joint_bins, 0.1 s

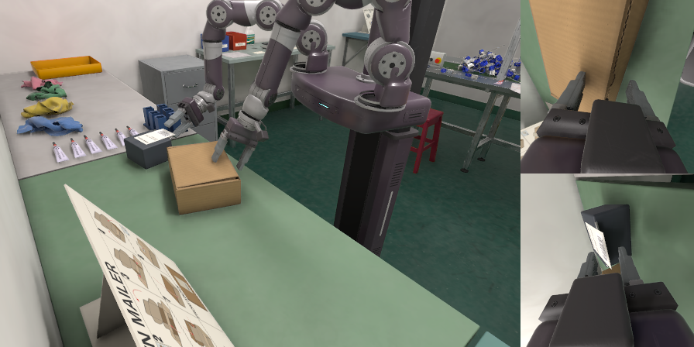R joints 30 65 14 100 -57 -65 93, 544 -274 82, 81 41 -42, -38 -16 -91, 40. L joints -32 10 72 78 -116 14 52, 430 17 79, 47 -3 -88, -88 5 -47, 74. Torso joints 737. Base. Camera 678 839 545, -34 -79 -51, -92 38 2

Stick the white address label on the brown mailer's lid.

125 129 127 126 129 129 130 108 128 130 128 125 127 128 128 200 128 128 128 128
